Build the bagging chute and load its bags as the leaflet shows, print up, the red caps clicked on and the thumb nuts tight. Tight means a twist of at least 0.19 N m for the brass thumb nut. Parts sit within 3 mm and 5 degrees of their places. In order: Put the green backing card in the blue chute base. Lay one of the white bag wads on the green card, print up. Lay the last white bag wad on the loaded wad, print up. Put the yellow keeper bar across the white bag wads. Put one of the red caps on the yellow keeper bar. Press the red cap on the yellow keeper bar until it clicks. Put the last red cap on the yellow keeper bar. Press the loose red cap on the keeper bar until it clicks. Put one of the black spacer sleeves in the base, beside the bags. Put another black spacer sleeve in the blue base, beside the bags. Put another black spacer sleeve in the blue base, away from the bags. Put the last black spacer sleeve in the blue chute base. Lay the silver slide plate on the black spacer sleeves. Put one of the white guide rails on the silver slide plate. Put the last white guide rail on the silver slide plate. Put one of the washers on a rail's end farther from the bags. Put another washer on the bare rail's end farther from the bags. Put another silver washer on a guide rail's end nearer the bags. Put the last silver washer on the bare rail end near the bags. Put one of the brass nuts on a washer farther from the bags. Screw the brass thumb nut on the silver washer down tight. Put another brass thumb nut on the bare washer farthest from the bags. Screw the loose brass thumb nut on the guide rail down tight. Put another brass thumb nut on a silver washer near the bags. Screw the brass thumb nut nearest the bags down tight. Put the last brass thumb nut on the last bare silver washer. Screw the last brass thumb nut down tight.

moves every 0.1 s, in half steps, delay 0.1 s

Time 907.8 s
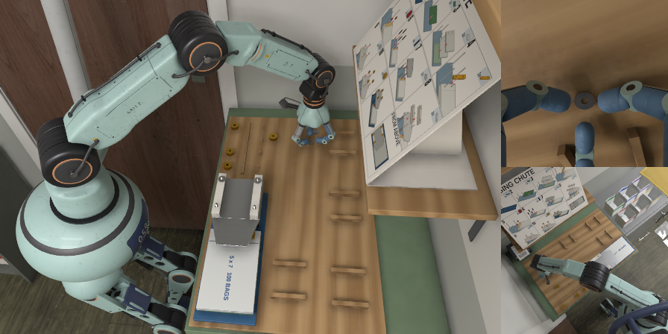C550 R532730466500600499582500557028t500478633i519511632m481511632e466621434

R500504500
R500510500
R500512500
R500512500
R500512500
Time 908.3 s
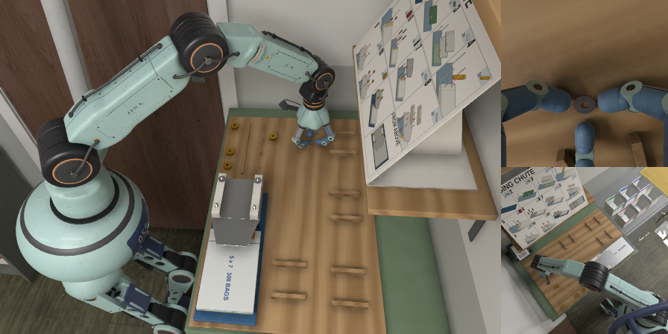C550 R532732466500600499583501556028t500478633i519511632m481511632e466622435

R500510500
R500506500
R500500500
Rm500500501
hold
hold
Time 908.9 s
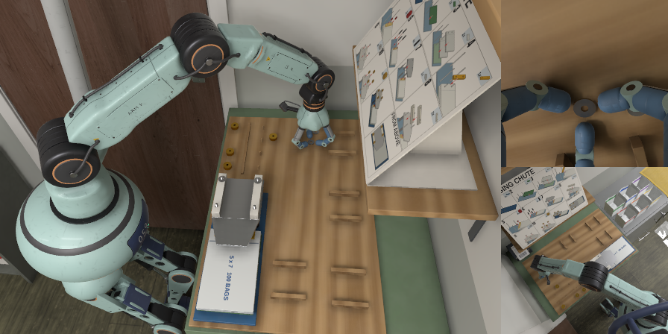C550 R532733466500600499583500556028t500478632i519511632m481511632e467623435

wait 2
Rt500505500i496498500m504497500
hold
R500502500t500505500i496498500m504497500
Rt500504500i496498500m504498500
R500502500t500503500i496498500m504498500
Rt500503500i496498500m504498500
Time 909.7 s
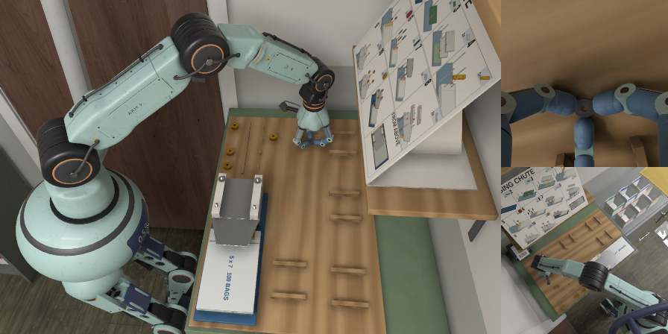C550 R532733466500600499583500556014t500485632i513508632m487508632e467623435

R500504500t500504500i496498500m504498500
Rt500501499i498499498m502499498
R500504500t500502497i496497496m505497496
R500504500
Rt500502498
Ri496498498m504498498
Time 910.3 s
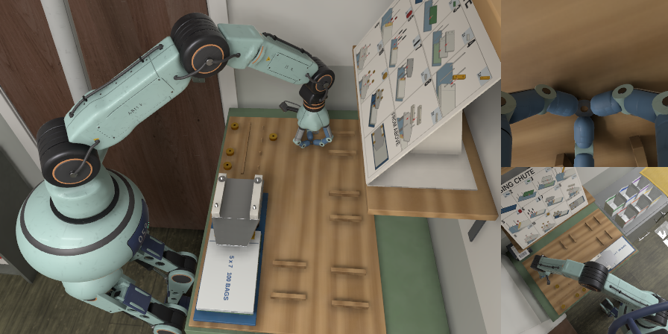C550 R532733466500600499583500556014t500485632i513507632m487507632e467623435

hold
R500500500
hold
R494494491
R486482477
R473470453
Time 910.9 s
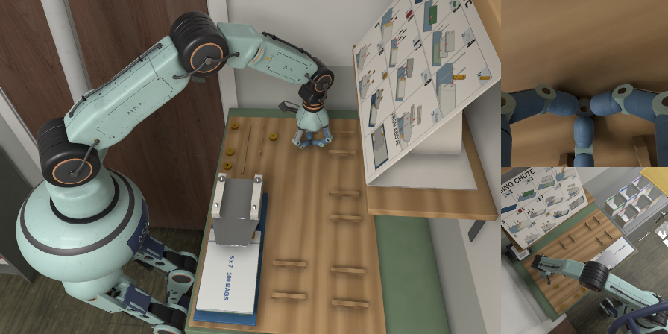C550 R531731463500600499583500556014t500485632i513507632m487507632e465620433

R457460425500502500500
R444454403
R439452395
R439454395
R437452393
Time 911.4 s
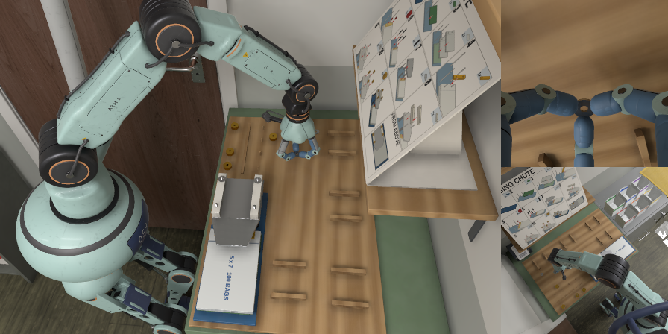C550 R516720439501600500583500556014t500485632i513507632m487507632e454599419

R437452393
R437452393
R439452392
R437452391
R439458395
